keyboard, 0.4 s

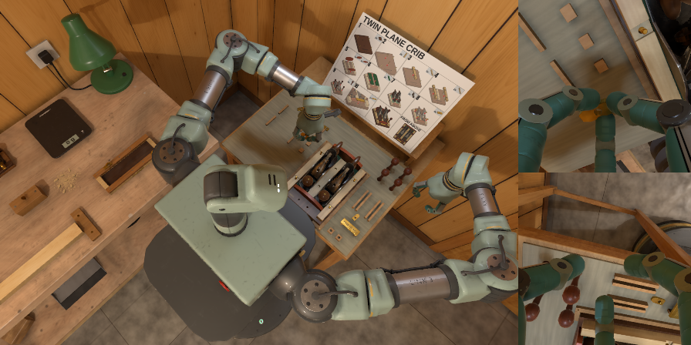R 537 1007 331, -1 100 0, -86 0 -51, 39, tips 0 -28 146, 24 14 147, -24 14 146. L 168 1031 571, 1 100 0, 72 0 -70, 10, tips 0 11 145, 12 -6 146, -13 -6 146. Base. Camera 1153, 0 92 39, 100 0 0

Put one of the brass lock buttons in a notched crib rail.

L> d23 r92 s18 i1 j1 x10 thumb 0 -3 -2 index -2 1 -1 middle 2 2 -2
